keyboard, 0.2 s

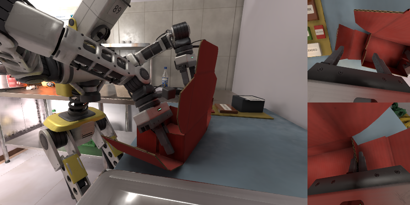R 47 216 365, 45 85 -27, -53 1 -85, 2. L 154 77 606, 26 96 -6, -50 8 -86, 85. Base. Camera 249, 0 24 97, 100 -1 0

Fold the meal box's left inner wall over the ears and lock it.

R> x2 L> d16 r10 w24 k4 e1 j2 x15
